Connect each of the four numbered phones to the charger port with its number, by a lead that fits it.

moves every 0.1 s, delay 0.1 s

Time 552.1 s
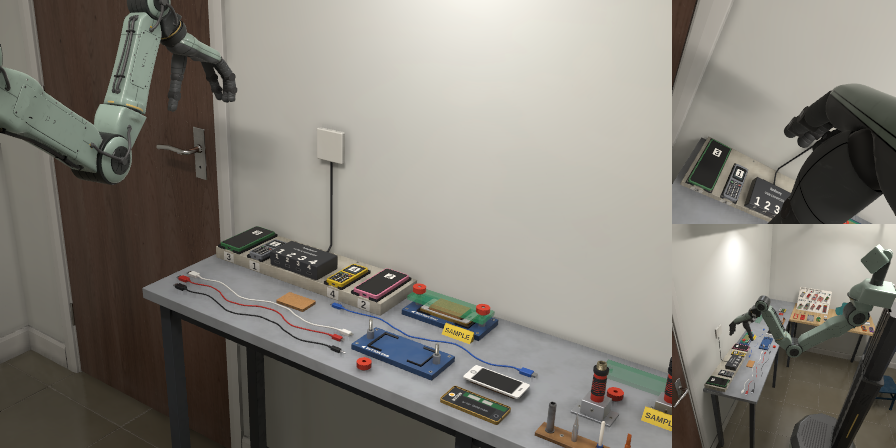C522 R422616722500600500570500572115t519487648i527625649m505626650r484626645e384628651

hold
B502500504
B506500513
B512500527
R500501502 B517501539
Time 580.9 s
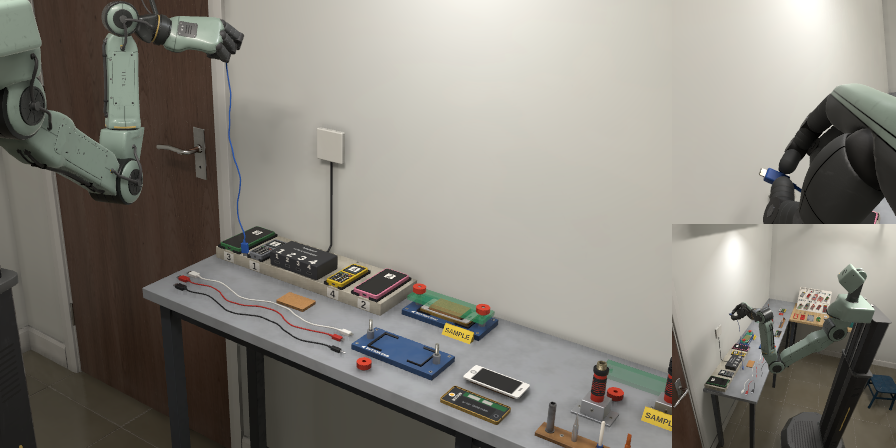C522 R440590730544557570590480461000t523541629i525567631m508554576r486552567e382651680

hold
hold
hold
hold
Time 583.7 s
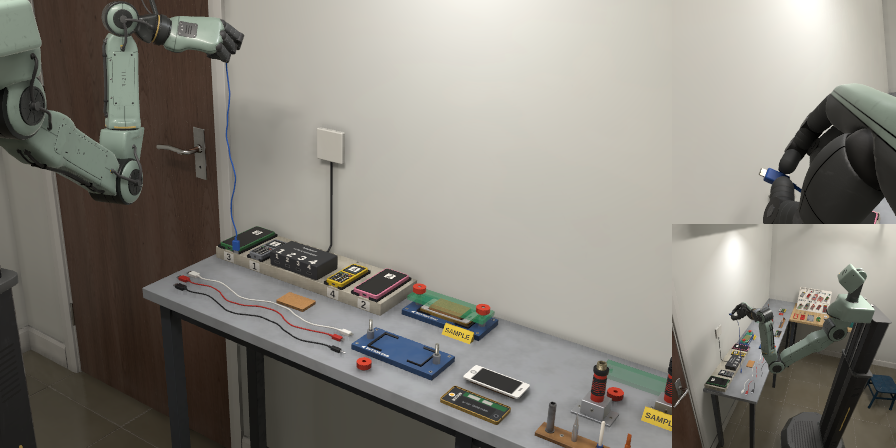C522 R440590730544557570590480461000t523541629i525567631m508554576r486552567e382651680

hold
R500505500
R500512500
R500520500
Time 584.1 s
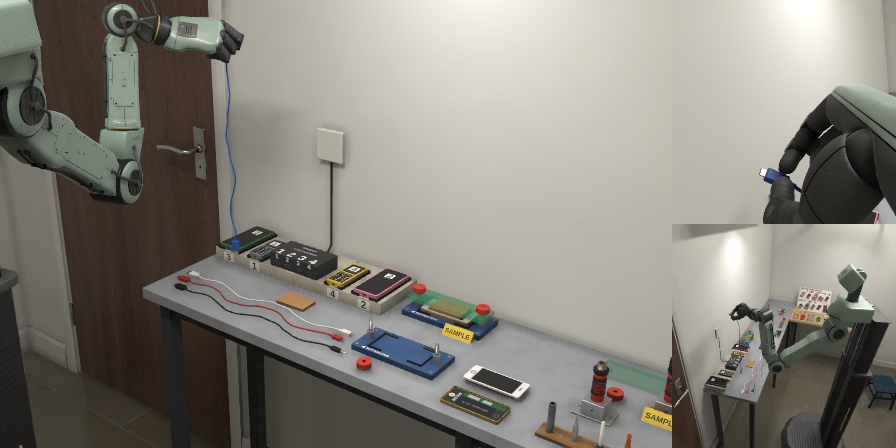C522 R440592731543557570590480461000t523541629i525567631m508554576r486552567e381653678

R500526500
R500527499
R499523499
R499516499
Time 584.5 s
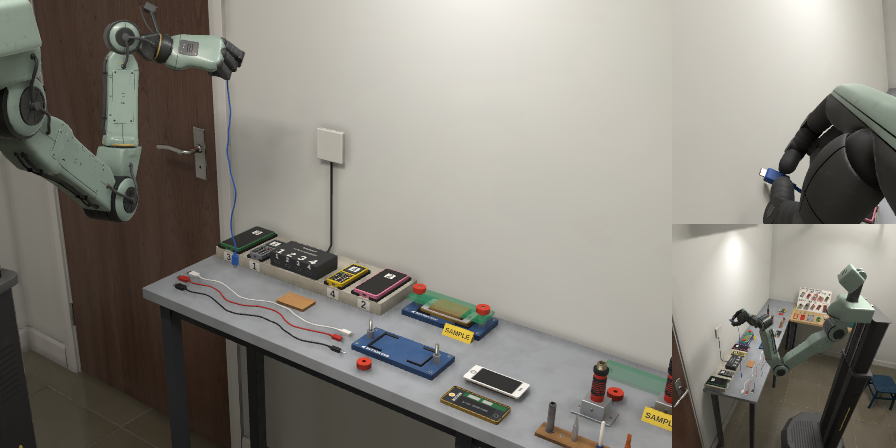C522 R440603730544557570590480461000t523541629i525567631m508554576r486552567e379661671

R499511499
R499508498
R499508498
R499507499
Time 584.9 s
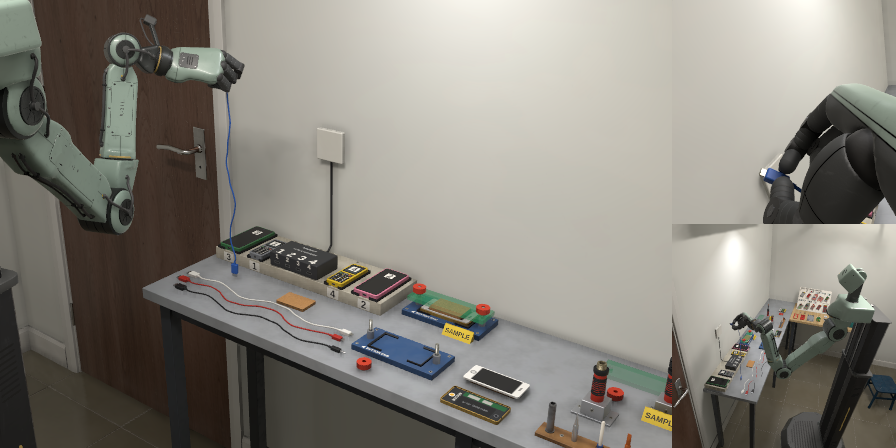C522 R440608730544557570590480461000t523541629i525567631m508554576r486552567e378665667

R498507499
R498508498
R498509497
R497512495
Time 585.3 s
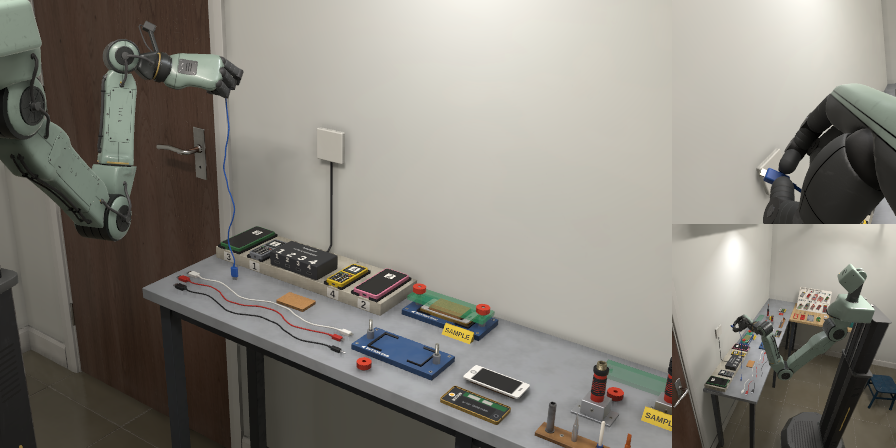C522 R439611729544557570590480461000t523541629i525567631m508554576r486552567e377667665

R495517492
R492523488
R490530484
R489537480
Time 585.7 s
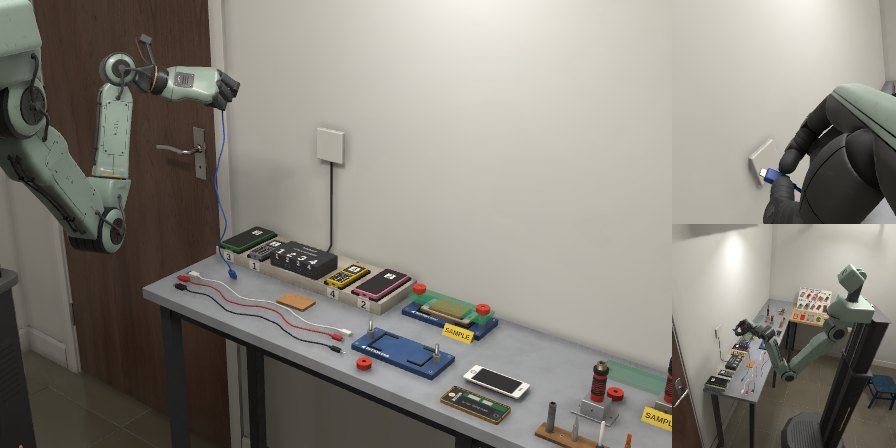C522 R436622724544557570590480461000t523541629i525567631m508554576r486552567e373675655

R488542476
R488545474499501500500
R490548474
R495548475500502500500
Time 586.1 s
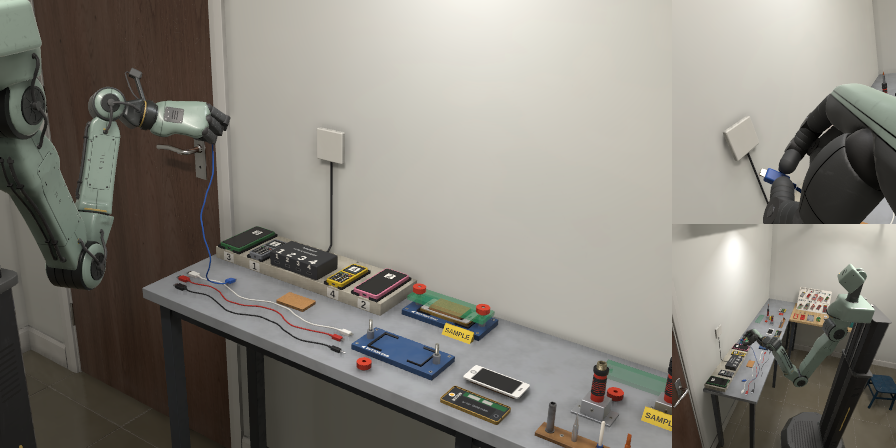C522 R431639714544557569589479460000t523541629i525567631m508554576r486552567e365686631

R502548476500503500500
R514547480500505500500
R526545483500507500500
R535544486500508501500i501494497r500500501
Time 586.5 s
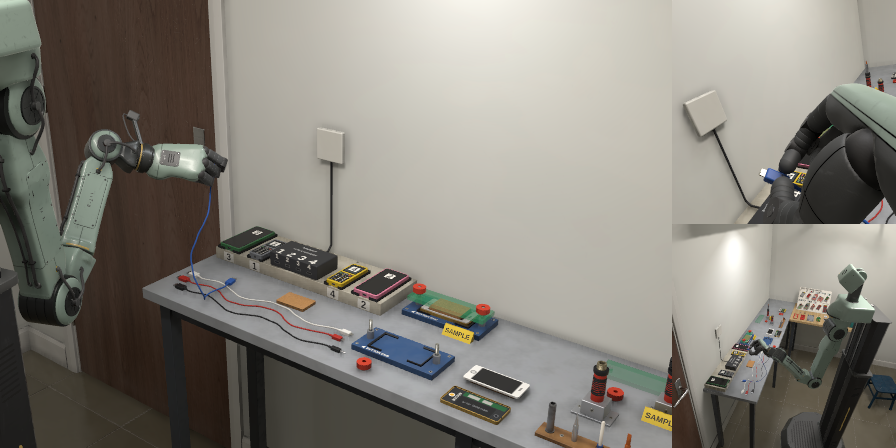C522 R435660704548557567587479455000t523541629i525567631m508554576r486552567e361690611

R541543488500509501500t500508496i501493496
R543542489500510501500t501509496i502492496
R543542489500510501500t501510495i502491495
R543541489500508502500t502511494i502490494
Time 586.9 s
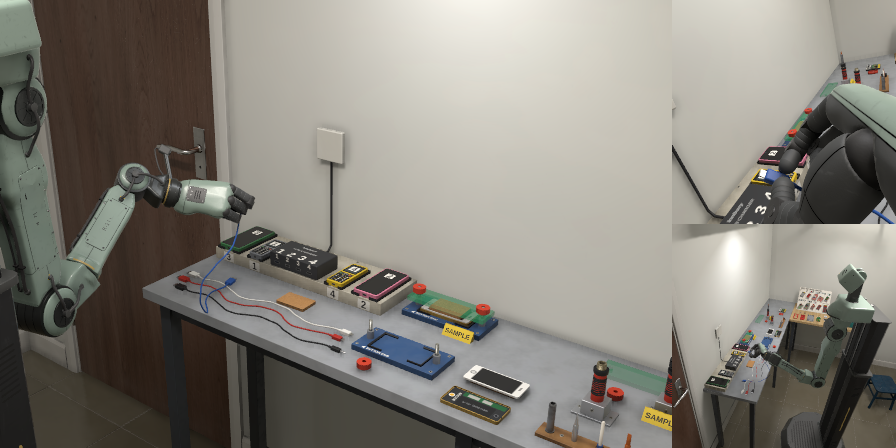C522 R455681698557557559579481442000t522541629i525567632m508554576r486552567e362690608

R543540488500506504500t502512494i502489493
R542539489500504506500
R542539489500502508500
R542539489500502508500
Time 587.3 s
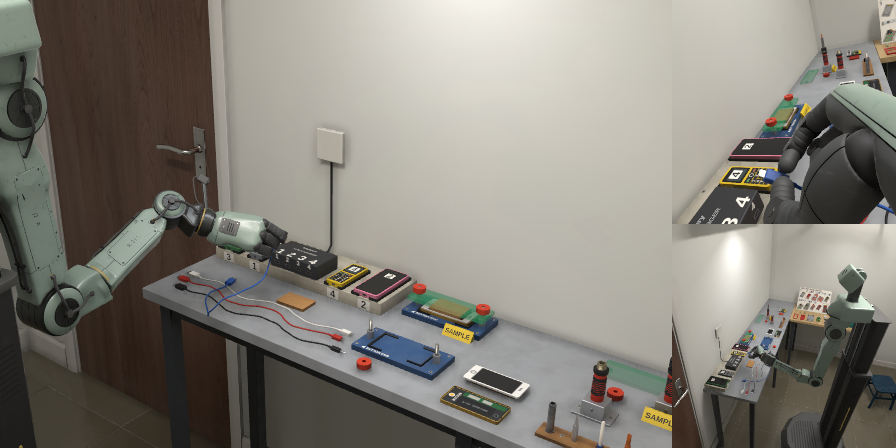C522 R472698693556561556577486438000t523542629i526567631m508554576r486552567e366690611

R542538489500502508500
R539535490500501508500
R534530491500501507500
R525522494500501505500
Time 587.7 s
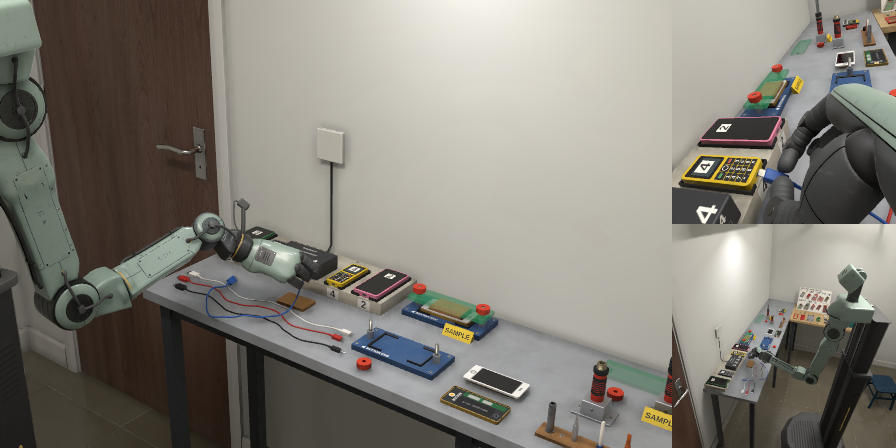C522 R488715689549567556577496437000t523542629i526567631m508554576r486552568e374689616

R516513496500501503500
R508505498
Rt501510495i501490494
R501499501t500507497i500493496
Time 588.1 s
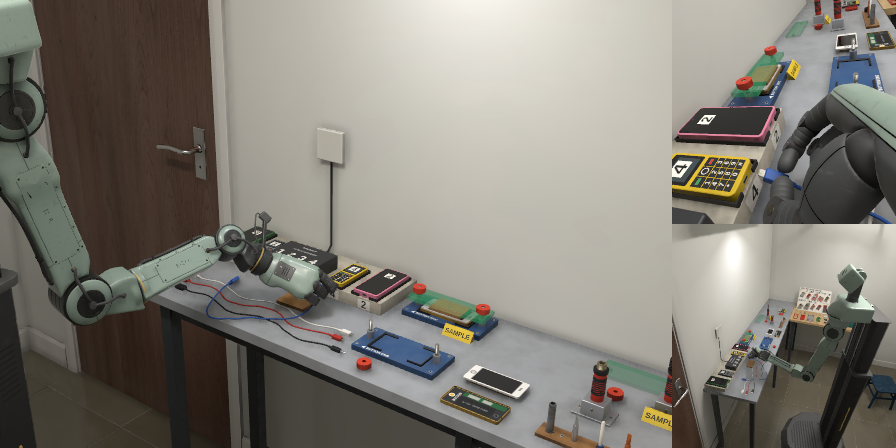C522 R494720687547569555577500436000t523542629i526567631m508554576r486552567e376688617

Rt500505497i499495497
Ri500495497
hold
R500499500499500501500t501506497
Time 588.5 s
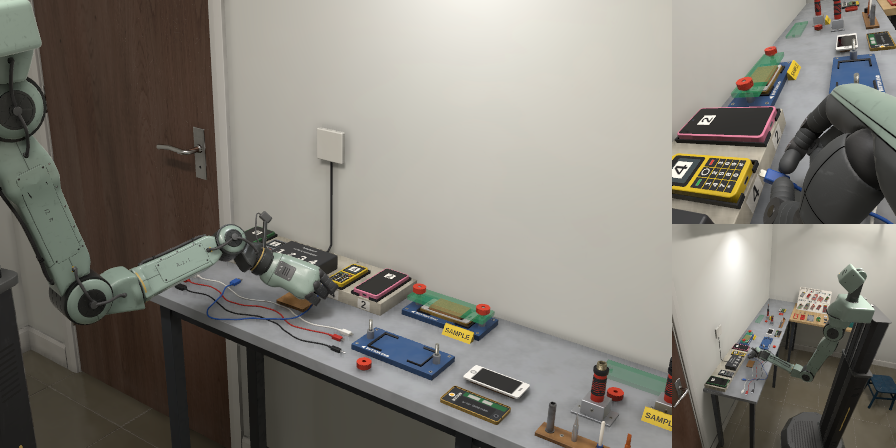C522 R494720687547569555577499436000t522541629i525567631m508554576r486552567e377688617

R500499500497500503500
R501499501493501506500
R502499502487501510500
R502498503482502515500t501507497i501494497
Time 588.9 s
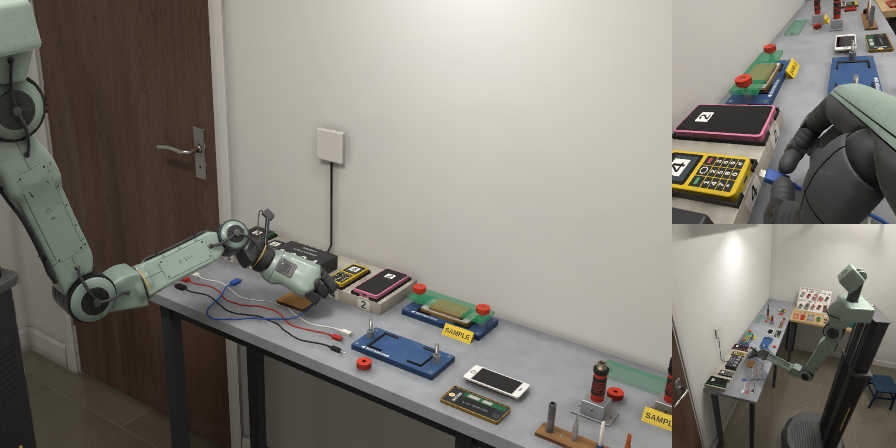C522 R495720687541579547576499435000t523541629i525567631m508554576r486552567e381686622

R502498505479503517500t501508496i501493496
R503499505478502518500t501509495i501492495
R503500505481502516500t502510495i502491495
R503500505485502513500t502512494i502490494
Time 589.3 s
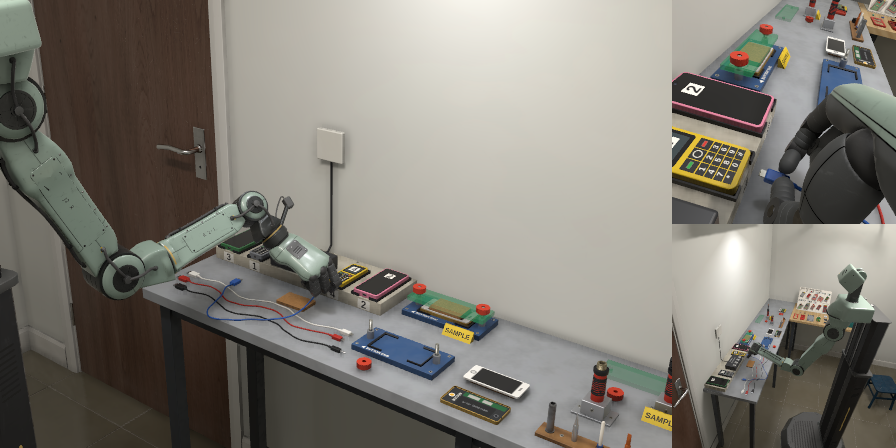C522 R495721687522595522574498433000t522541629i525567631m508554576r486552567e395677636

R503500504490501508500i502489494
R503501504
Rt501509496i501492496
R500500500500500500500t501506497i501495497
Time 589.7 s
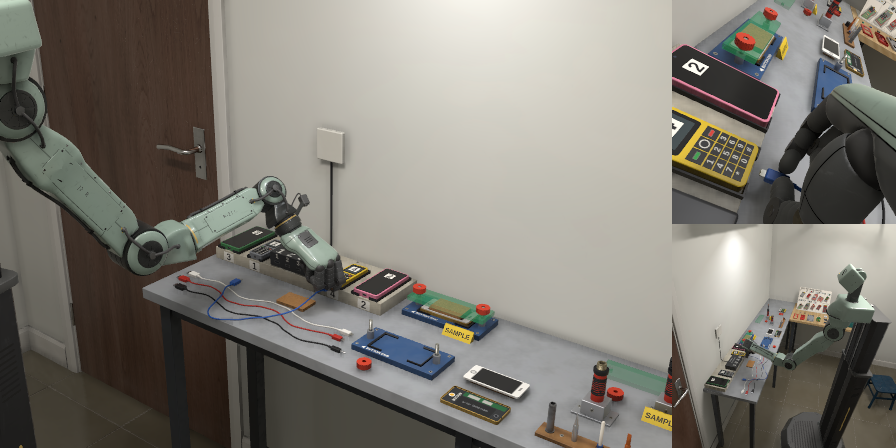C522 R496721689513599510573497432000t523541629i525567631m508554576r486552568e400673642

hold
hold
R502500502503497498500
R503500504505495496500
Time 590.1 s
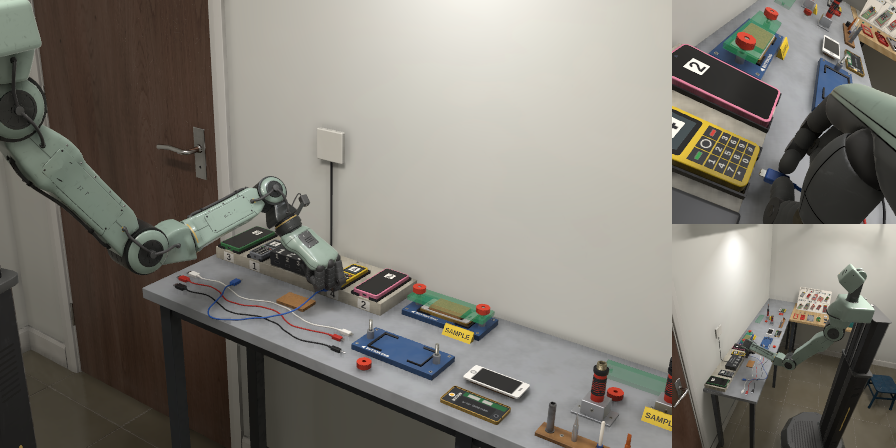C522 R496721689514598512575497433000t523541629i525567631m508554576r486552567e400673641

R503500503504497497500i501494497
R502500503501500499500i501495497
R502500503497502502500
R501499503494504504500
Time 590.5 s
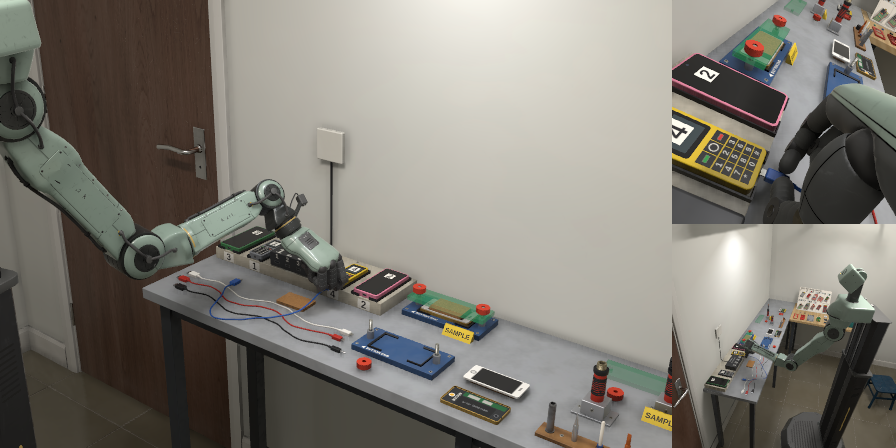C522 R497722690515598513575497434000t523541629i525567631m508554576r486552568e400673641

R501499502493505505500i501494497
R501500502494504505500t501508496i501493496
R501500501499501501500t501509496i501492496
R501500501504497497500t502510496i502491495
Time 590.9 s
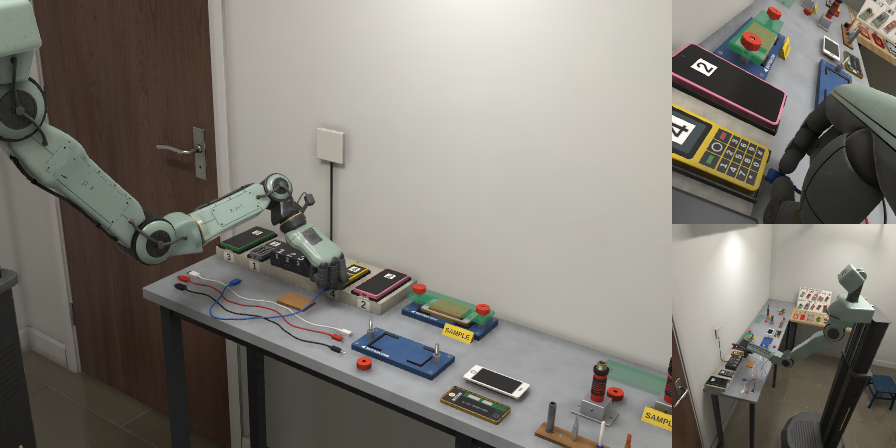C522 R497721691510599506572497431000t522541629i524567631m508554576r486552567e404669646

R501499500504497497500t502511495i502490494
Rt502507497i502493496
R500500501t501505497i501495497
hold
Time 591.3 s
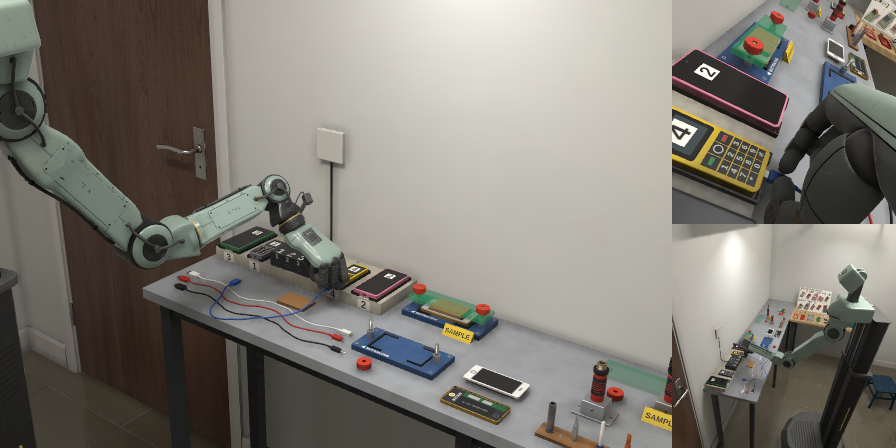C522 R498721691513599510574497433000t522541629i525567631m508554576r486552568e402671644

Rt502507497i501494497
R500500500t502506497i501494497
Ri501495497
R501500501
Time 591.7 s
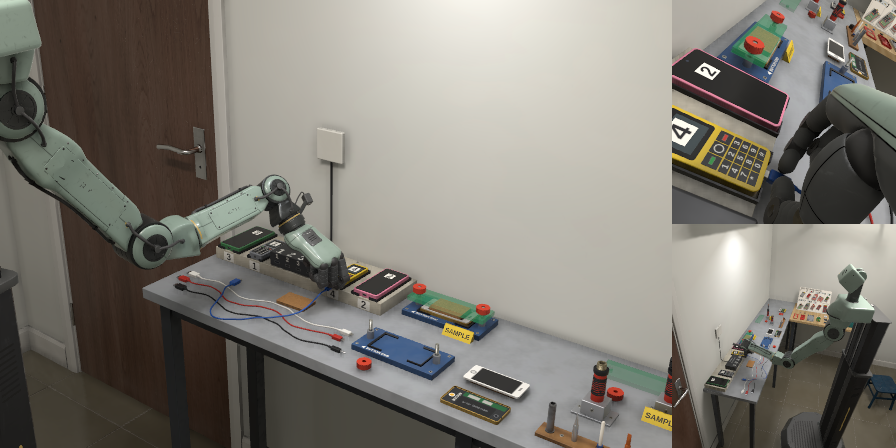C522 R497721691513599510574497433000t523541629i525567631m508554576r486552568e402671644

hold
R501500501
hold
Ri501494497
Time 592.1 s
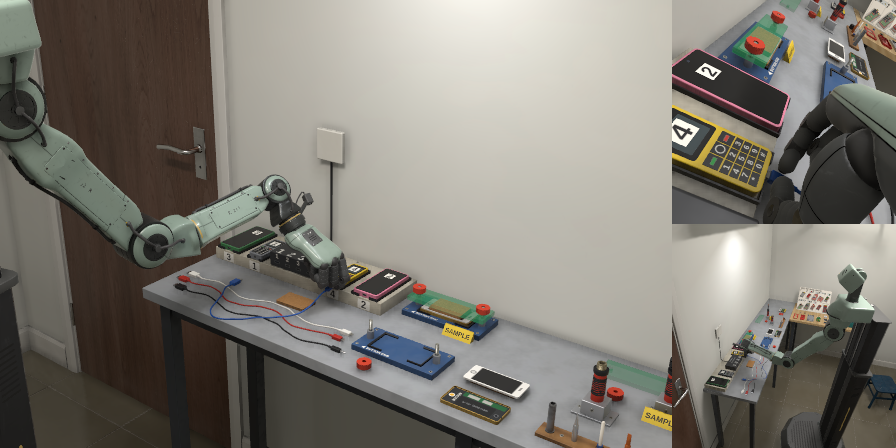C522 R498721691513599510574497433000t523541629i525567631m508554576r486552567e403670644

Rt501507497i501493496
Rt501509496i501491495
R499502496502500500500t501510495
R497504491503499499500t502509496
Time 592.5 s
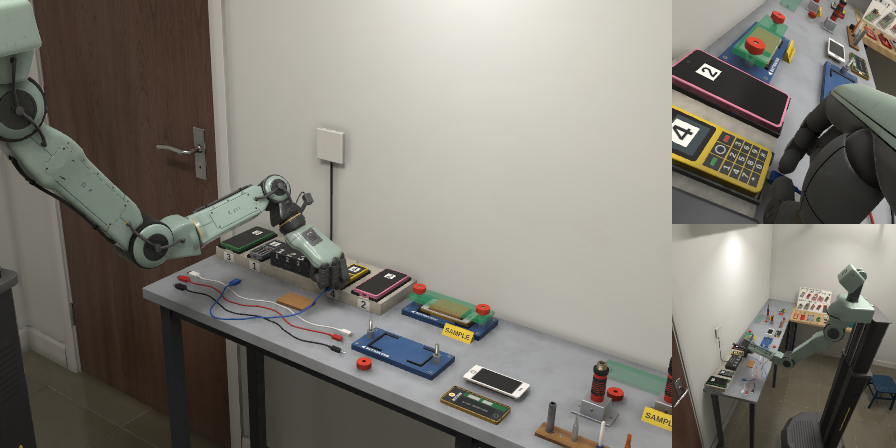C522 R498721691513599511574498433000t523541629i525567631m508554576r486552567e402671643

R496509484503499499500t501508496i501493496
R497512481503499499500t500505498i501495498
R498515483502499500500t500506498i501494498
R499516488501499500500t500507497i501493497
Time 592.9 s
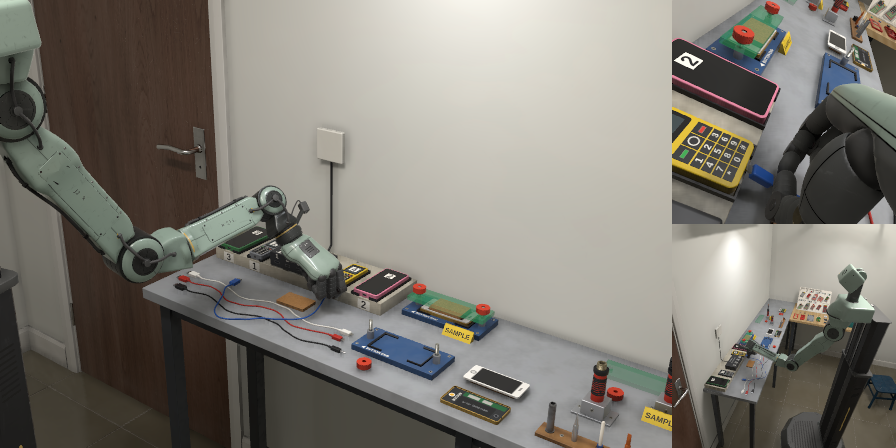C522 R496727683513598516575500434000t523546627i526561629m508554576r486552567e398676636

R500514494t501509496i502492496
R500511498
R500505500t501510496i501492496
hold
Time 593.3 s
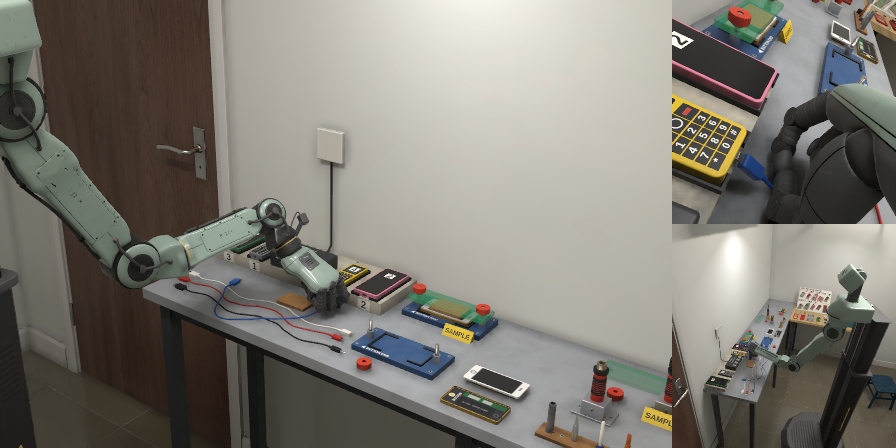C522 R496731682514598516575500434000t523548627i531559629m508554576r486552567e397677635

Ri496494497
R500500500t501509496i496493496
Rt501509496
Ri499491495
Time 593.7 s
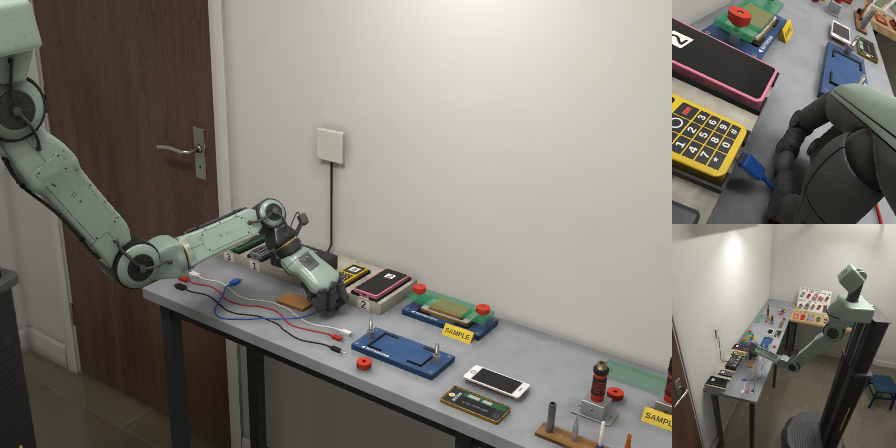C522 R496731682513598516575500434000t522548627i527560630m508554576r486552568e397677635

R501502499i500490494
R501503498t502510496
R500504495
R499503492t502510495
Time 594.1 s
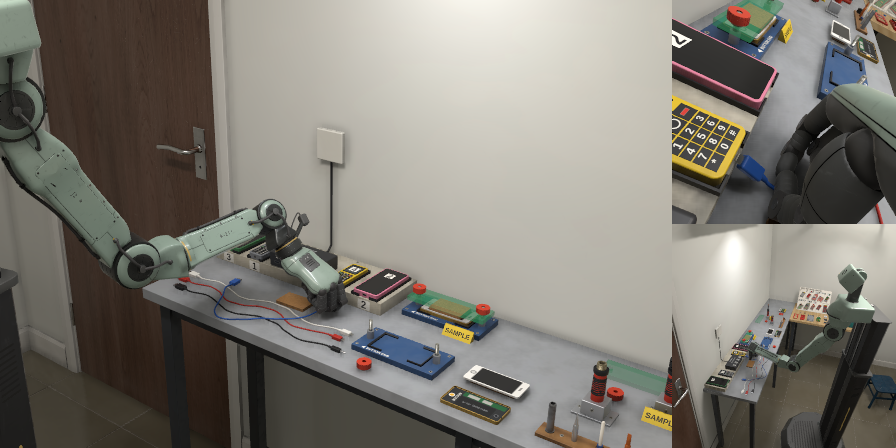C522 R497731681514598516575500434000t522548628i527561630m508554576r486552568e397677634

R498503490
R497502489
R497501488
R497498490
